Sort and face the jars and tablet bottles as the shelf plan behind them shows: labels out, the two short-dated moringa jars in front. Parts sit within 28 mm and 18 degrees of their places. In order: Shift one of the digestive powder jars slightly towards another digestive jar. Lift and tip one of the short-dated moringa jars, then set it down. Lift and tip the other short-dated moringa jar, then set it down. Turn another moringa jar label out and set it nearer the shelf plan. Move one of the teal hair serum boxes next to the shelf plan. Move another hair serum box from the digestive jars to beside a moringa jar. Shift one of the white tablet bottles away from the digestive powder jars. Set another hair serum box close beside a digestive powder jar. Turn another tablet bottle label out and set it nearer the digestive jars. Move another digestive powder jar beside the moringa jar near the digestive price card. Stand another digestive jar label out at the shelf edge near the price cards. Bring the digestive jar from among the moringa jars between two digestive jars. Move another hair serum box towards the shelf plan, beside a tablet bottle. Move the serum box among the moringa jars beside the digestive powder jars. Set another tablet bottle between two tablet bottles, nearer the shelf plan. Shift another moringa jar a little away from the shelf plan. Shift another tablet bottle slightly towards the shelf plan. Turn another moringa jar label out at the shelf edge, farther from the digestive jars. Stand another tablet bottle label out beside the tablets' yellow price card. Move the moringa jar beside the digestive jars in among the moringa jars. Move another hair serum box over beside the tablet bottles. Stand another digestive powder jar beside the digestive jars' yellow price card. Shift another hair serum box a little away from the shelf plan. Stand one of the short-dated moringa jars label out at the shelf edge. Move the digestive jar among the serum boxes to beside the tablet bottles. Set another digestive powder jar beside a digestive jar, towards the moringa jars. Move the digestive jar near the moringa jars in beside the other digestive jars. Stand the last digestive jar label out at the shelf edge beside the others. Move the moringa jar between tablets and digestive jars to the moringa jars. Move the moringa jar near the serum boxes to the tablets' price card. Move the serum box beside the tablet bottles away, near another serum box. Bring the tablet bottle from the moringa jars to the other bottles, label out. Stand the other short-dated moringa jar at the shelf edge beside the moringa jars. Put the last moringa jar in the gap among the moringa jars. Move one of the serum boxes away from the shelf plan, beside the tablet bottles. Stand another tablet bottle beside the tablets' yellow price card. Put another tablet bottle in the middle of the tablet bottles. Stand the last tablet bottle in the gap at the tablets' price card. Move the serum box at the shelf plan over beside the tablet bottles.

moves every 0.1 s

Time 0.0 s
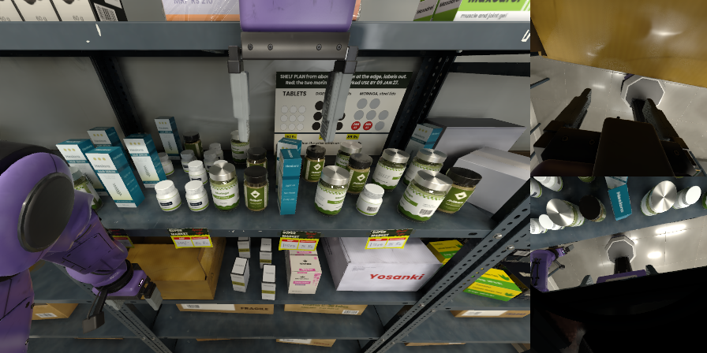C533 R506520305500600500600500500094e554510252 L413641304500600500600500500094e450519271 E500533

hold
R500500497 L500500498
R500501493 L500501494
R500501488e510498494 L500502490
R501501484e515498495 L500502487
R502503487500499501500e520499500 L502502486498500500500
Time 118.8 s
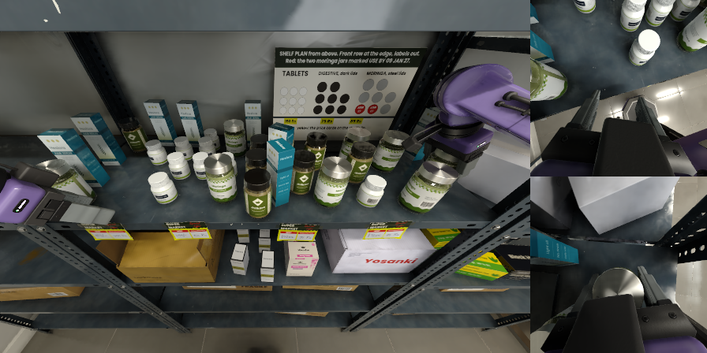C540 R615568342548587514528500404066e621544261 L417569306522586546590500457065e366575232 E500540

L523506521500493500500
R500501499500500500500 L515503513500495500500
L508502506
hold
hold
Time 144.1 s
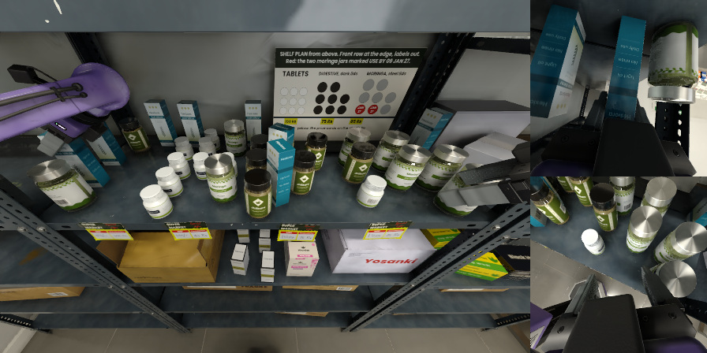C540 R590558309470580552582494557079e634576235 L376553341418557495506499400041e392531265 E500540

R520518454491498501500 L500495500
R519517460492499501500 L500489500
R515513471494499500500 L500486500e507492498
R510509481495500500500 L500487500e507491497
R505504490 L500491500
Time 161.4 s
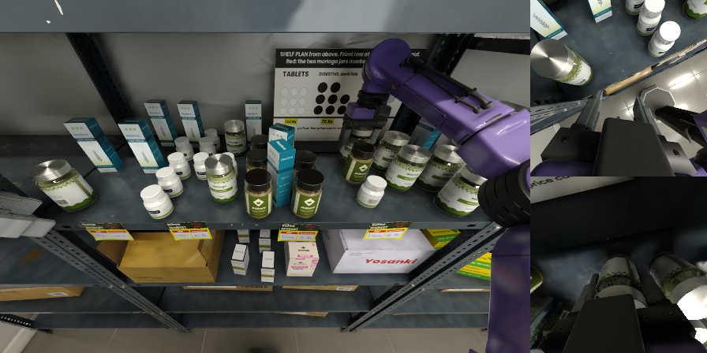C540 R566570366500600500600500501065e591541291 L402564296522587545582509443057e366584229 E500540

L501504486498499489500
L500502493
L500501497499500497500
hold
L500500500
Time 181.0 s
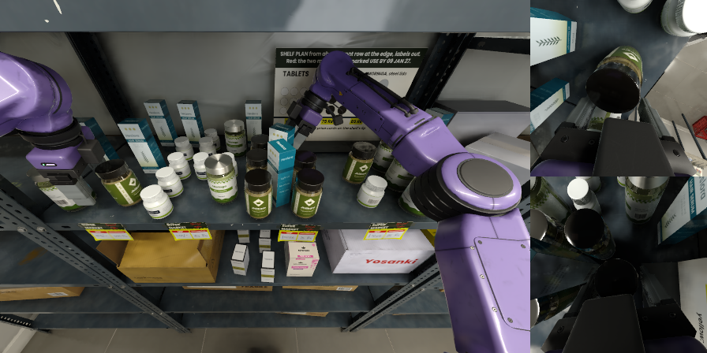C540 R512569368452587492484500599073e572547300 L403569321481598512523516404076e374546247 E500540

R491501498500497501500 L505501469509481479500e477553481
R497501499500499501481 L504498465510479477500e480559481
L500495462510477474500
L496493461510475473500
R500500499 L495492463509477474500e496554479
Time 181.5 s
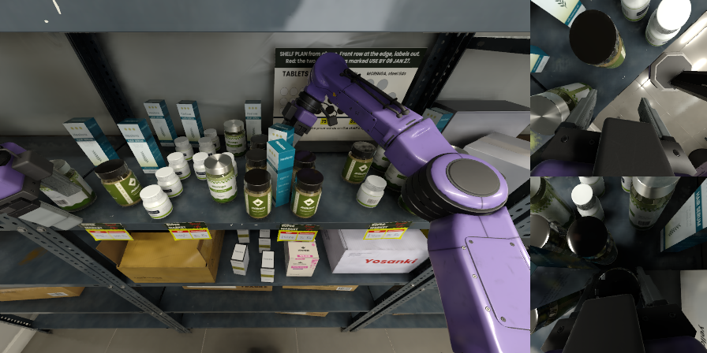C540 R510569367451587491482500598060e570548300 L404568306511596527559516421076e366572238 E500540

L495492467507479477500e500543479
R500500500500500500492 L495493472505482481500e502531478
R501499500 L497494477505485485500e503525480
R501495500 L498496484504490489500e503517484
R500489500 L499497489502494493500
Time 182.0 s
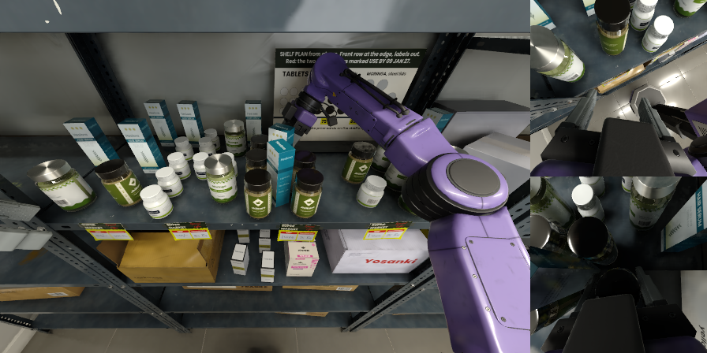C540 R510569367451587491482500598059e570547300 L402565294528586543581503441076e367588229 E500540

R500486500 L499498494501497496500
R500487500
R500491500
R500495500
hold
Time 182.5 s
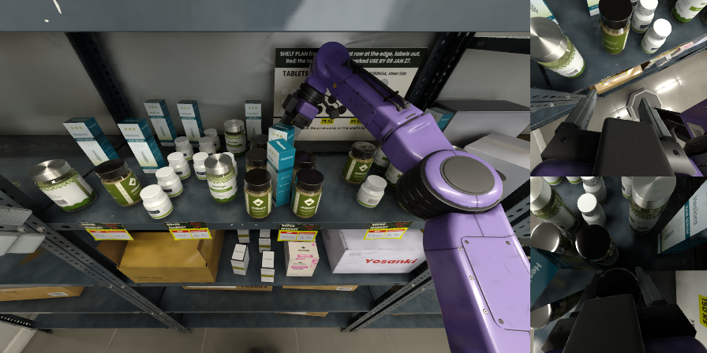C540 R509564367451587491482500598059e567546300 L401565292530584544583500444076e367589227 E500540

hold
hold
R505499497
R512499493
R524499486500500499500
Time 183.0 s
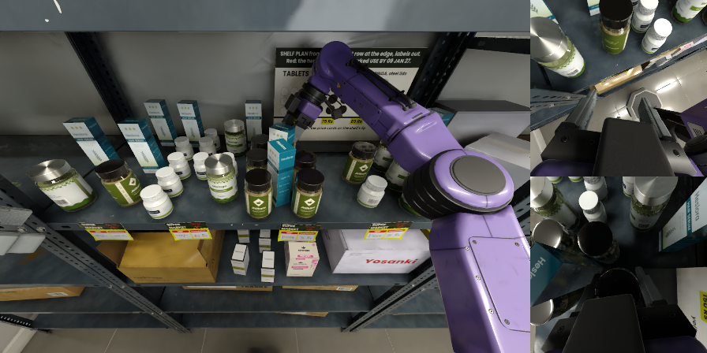C540 R512564366451587491482500598059e570545299 L401565292530585544582500443076e367589227 E500540

R535499479e550499488
R544500471500499499500e559501482
R547500466e561504477
R543501463
R536501461500500500500
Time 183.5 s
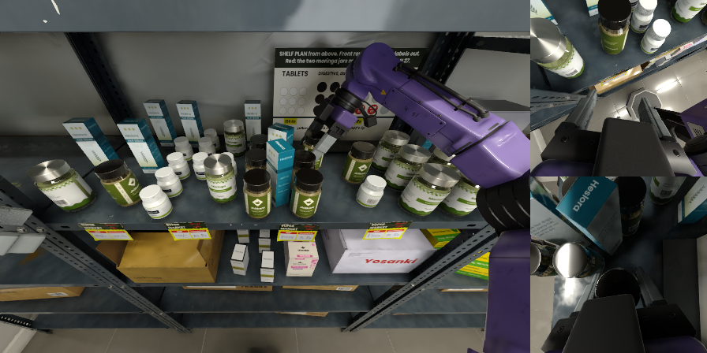C540 R528564355452587492482499598059e594546291 L401565292530585544582500443076e367589227 E500540

R527501460
R522502460499500501504
R515505466
R511508475
R505510487
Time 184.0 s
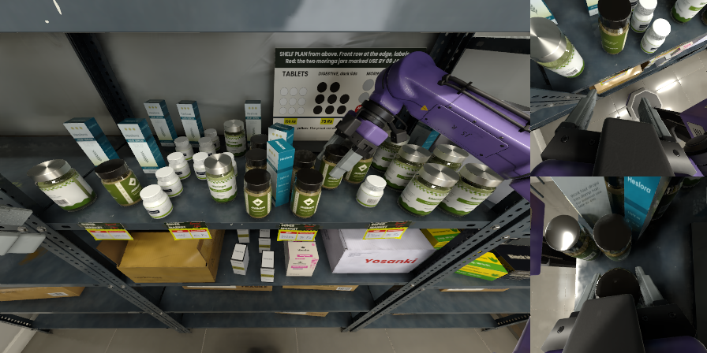C540 R538567338451587492482499598059e610548280 L401565293530585544582500443076e367589228 E500540

R502511496
R500508501
R499504501500500500516
L500500500
hold
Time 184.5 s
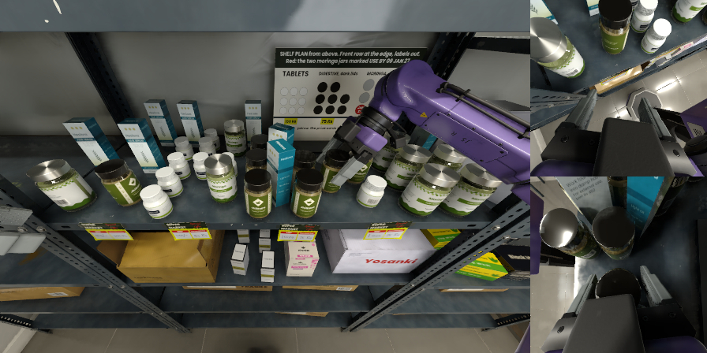C540 R538569338451587491482500598075e612550279 L401565293530585544582500443076e367589228 E500540

hold
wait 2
R505497500500498499500
R511493501501495498500
R520490506502488497500e493498506
R528489512502481496500e488497510
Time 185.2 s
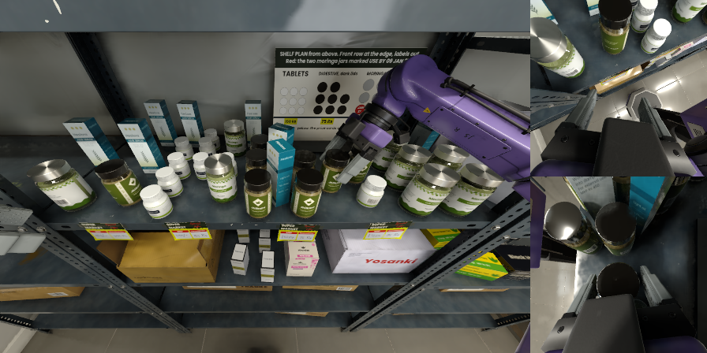C540 R541568338453588490478499598075e611549279 L401565293530585544582500443076e367589228 E500540

R534490516503475496500
R536492517503471495506
R533499513504472493500
R528506509505475492500
R520514505506478490500e493495502
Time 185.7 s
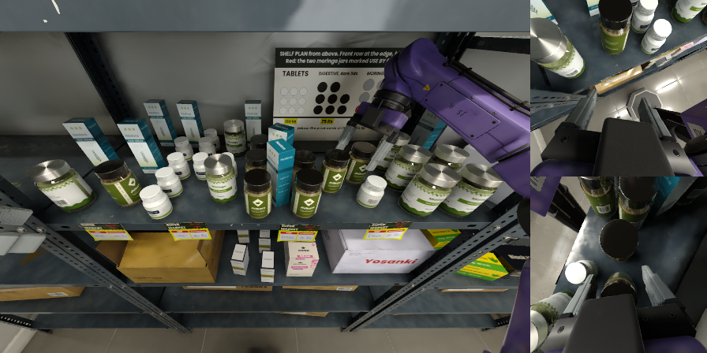C540 R557565345468592478439498580081e604546284 L401565293530585544582500443076e367589227 E500540

R515520503507480490500e498496499
R509519502506484492500
R505514502505489494500
R502507502
R501503501501498499473
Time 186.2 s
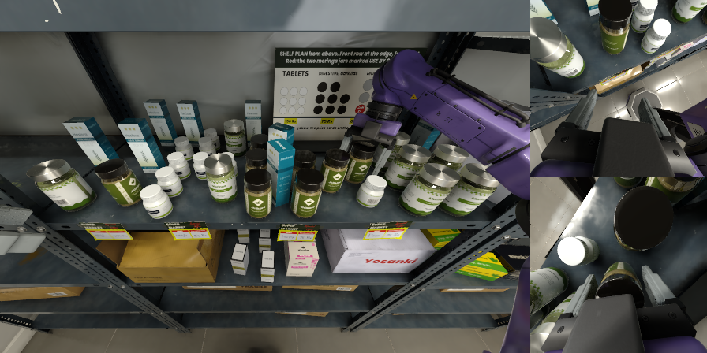C540 R561572346483597480423500564081e604546285 L401565293530585544582500443076e367589228 E500540

hold
hold
hold
R500499500
R500494499500500500492
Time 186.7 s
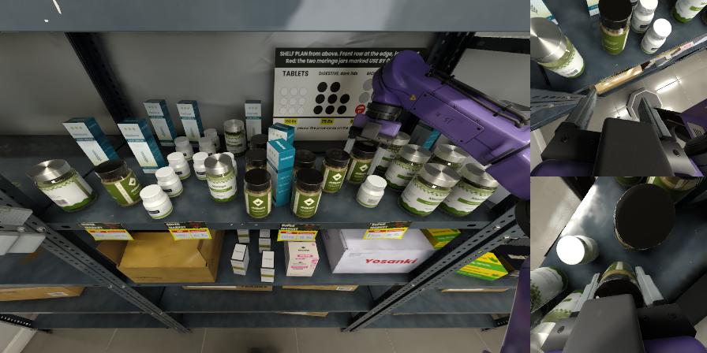C540 R561572346483597480423500564060e604546285 L401565293530585544582500443076e367589228 E500540

R500489499
R500486499
R499487500500500500504
R500491500
hold
